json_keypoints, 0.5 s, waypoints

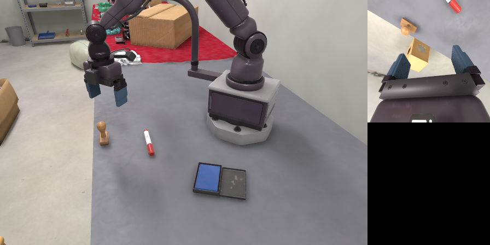R 341 -303 904, 0 0 -100, 0 100 0, 94. Camera 817 225 1254, -73 -41 -55, -49 87 0
{"arm": {"points": [340.5, -302.7, 1024.2, 340.5, -359.7, 904.2, 340.5, -245.7, 904.2]}}

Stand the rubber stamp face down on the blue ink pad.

{"arm": {"points": [320.2, -381.3, 917.6, 320.1, -438.3, 797.6, 320.2, -324.3, 797.6]}}
